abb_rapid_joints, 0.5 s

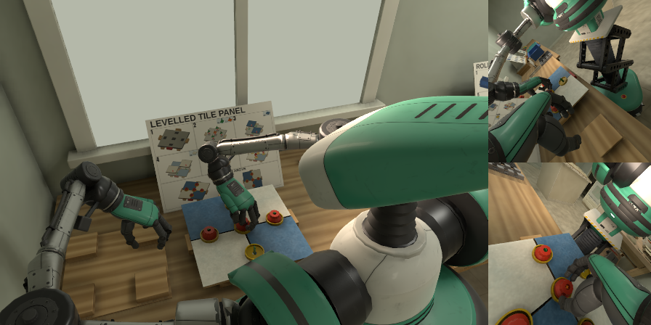R joints 96 4 -99 62 119 -109 -134, 438 5 86, 0 -1 -100, -97 -25 0, 36, tips 15 21 125, 24 72 125, 6 72 125, -10 40 66, -22 39 59. L joints 105 65 -97 91 130 -90 -91, 444 271 155, 1 1 -100, 44 90 1, 42, tips 15 -18 124, 24 -75 126, 6 -75 125, -10 -40 66, -21 -39 60. Torso joints 254. Base. Camera -136 375 798, 67 -44 -60, -55 -84 0
T_ROB_R: MoveAbsJ [95.8,4.0,-98.5,62.1,118.8,-109.1,-134.1], vmax, fine, tool0;
T_ROB_R: g_MoveTo 36.1;
T_ROB_R: Set_thumb [15.0,20.9,124.5];
T_ROB_R: Set_index [23.8,71.8,125.4];
T_ROB_R: Set_middle [5.9,72.3,125.5];
T_ROB_R: Set_ring [-10.1,40.4,65.8];
T_ROB_R: Set_little [-21.7,38.9,59.3];
T_ROB_L: MoveAbsJ [104.6,64.8,-97.5,90.8,129.8,-89.8,-90.7], vmax, fine, tool0;
T_ROB_L: g_MoveTo 41.9;
T_ROB_L: Set_thumb [15.1,-18.3,124.2];
T_ROB_L: Set_index [23.8,-75.4,125.6];
T_ROB_L: Set_middle [6.0,-74.9,124.8];
T_ROB_L: Set_ring [-9.9,-40.0,66.3];
T_ROB_L: Set_little [-21.0,-38.8,59.6];
Set_torso [253.9];
Set_base [0.0,0.0,0.0];

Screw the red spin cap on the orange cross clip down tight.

T_ROB_R: MoveAbsJ [95.9,4.4,-98.8,62.4,119.4,-108.1,-132.4], vmax, fine, tool0;
T_ROB_R: g_MoveTo 23.5;
T_ROB_R: Set_thumb [15.0,28.2,124.5];
T_ROB_R: Set_index [23.8,64.9,125.4];
T_ROB_R: Set_middle [5.9,65.3,125.5];
T_ROB_R: Set_ring [-10.1,40.1,65.3];
T_ROB_R: Set_little [-21.5,39.5,59.4];
T_ROB_L: MoveAbsJ [104.7,64.9,-97.4,90.8,129.9,-89.9,-90.6], vmax, fine, tool0;
T_ROB_L: g_MoveTo 41.4;
T_ROB_L: Set_thumb [14.4,-18.3,124.2];
T_ROB_L: Set_index [23.8,-75.3,125.6];
T_ROB_L: Set_ring [-10.0,-40.7,65.5];
T_ROB_L: Set_little [-20.7,-38.7,59.6];
